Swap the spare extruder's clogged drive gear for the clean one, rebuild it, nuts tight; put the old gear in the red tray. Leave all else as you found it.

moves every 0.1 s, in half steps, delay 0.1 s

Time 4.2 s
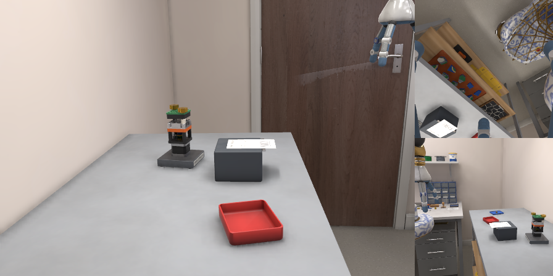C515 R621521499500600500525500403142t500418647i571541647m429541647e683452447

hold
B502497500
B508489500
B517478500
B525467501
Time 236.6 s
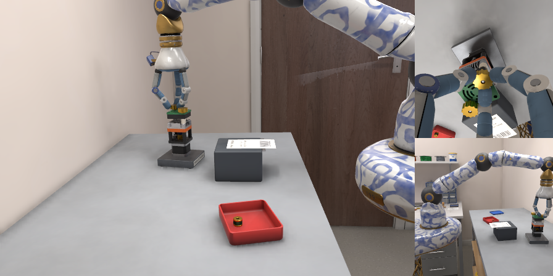C515 R474542498500600500597500525019t500481646i515508646m486510646e544476457

hold
hold
Rt500505498i492498497m505493497
R499498498500498500500t500501500i500500501m501500500
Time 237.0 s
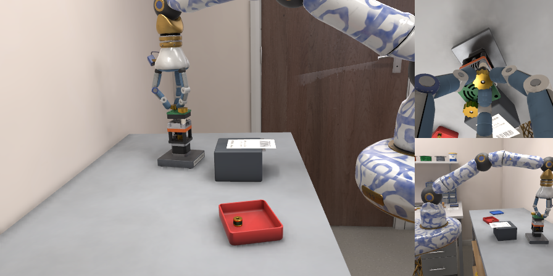C515 R474542498500600500597500525019t500481646i515508646m486510646e544476457

Rt500499500i501500500m499501500
R499498498t500498500i501501500m498501500
R499490498t500498500i501501499
R500478500500496500500t500497500i501501499m498501500
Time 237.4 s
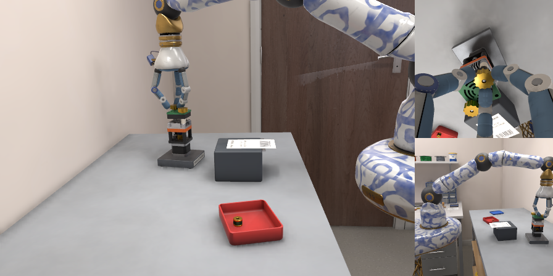C515 R474541498500600500597500526024t500479646i518509647m484511647e544476457

R500460500500490500500t500492500i507505499m491504500
R504442499498486501500t500486500i512508500m486506500
R514432492498482501500t500486500i513509500m485507500
R528432481500478500500
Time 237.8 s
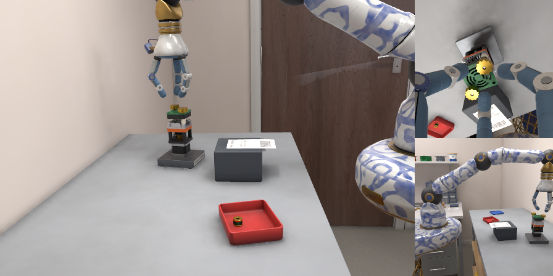C515 R475530497499600500594501535050t500466647i528516646m472516647e546473458

R549442467500474500500i505503500
R564458456499474498500t500499500
R567472458499478498500
R556482463499482498500
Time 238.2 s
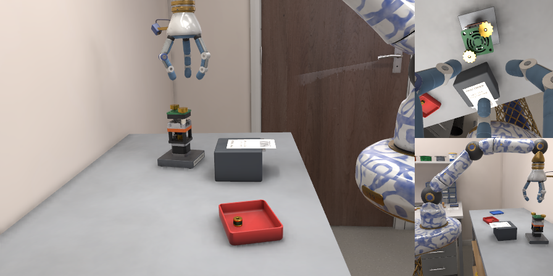C515 R488520489499600500586501551060t500462646i533519646m467519647e558458450

R538488474500488500500
R525492484500492500500
R510496493499496498500
hold
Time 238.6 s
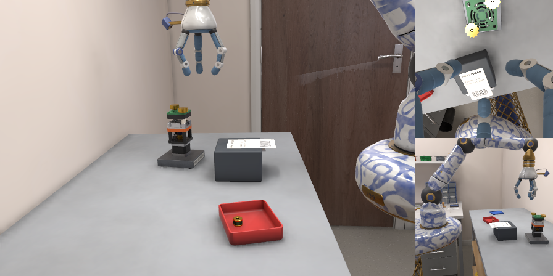C515 R494519486499600500582501557060t500462646i533519646m467519647e565452447

hold
hold
hold
R500500500
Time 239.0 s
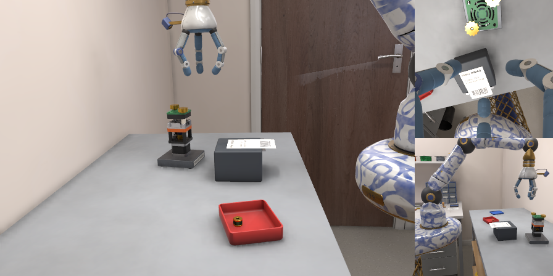C515 R494519486500600500582500557060t500462646i533519646m467519647e564453447

hold
hold
hold
hold
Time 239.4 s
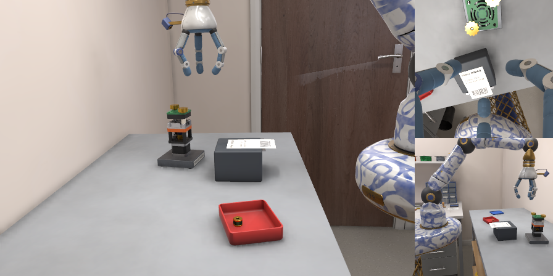C515 R494519486500600500582500557060t500462646i533519646m467519647e564453447

hold
hold
hold
hold
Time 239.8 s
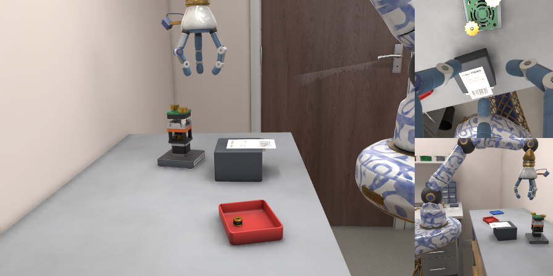C515 R494519486500600500582500557060t500462646i533519646m467519647e564453447

done
